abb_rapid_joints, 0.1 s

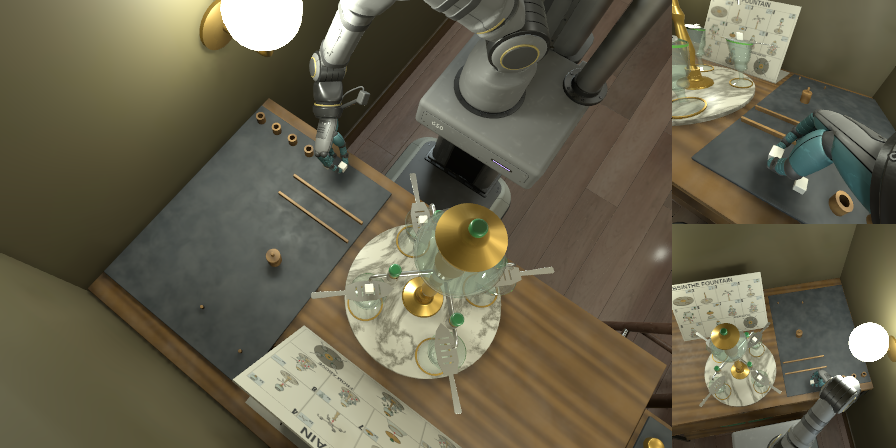R joints 53 48 -6 115 74 55 -112, 340 -177 61, -1 55 -84, 100 1 0, 6, tips 13 25 104, 13 50 105, 6 37 55. Torso joints 587. Base. Camera 743 117 1044, -27 -21 -94, -60 80 0
MoveAbsJ [53.1,48.0,-6.0,115.1,74.1,55.3,-112.2], vmax, fine, tool0;
g_MoveTo 5.5;
Set_thumb [12.7,25.3,104.3];
Set_index [13.2,49.6,105.4];
Set_middle [5.7,37.3,54.5];
Set_torso [587.0];
Set_base [0.0,0.0,0.0];

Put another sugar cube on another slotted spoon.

MoveAbsJ [53.1,47.8,-6.0,115.4,74.2,55.3,-112.4], vmax, fine, tool0;
g_MoveTo 0.0;
Set_thumb [12.8,32.4,102.5];
Set_index [14.2,42.6,103.2];
Set_middle [5.6,37.3,54.3];
Set_base [-5.7,5.7,0.0];
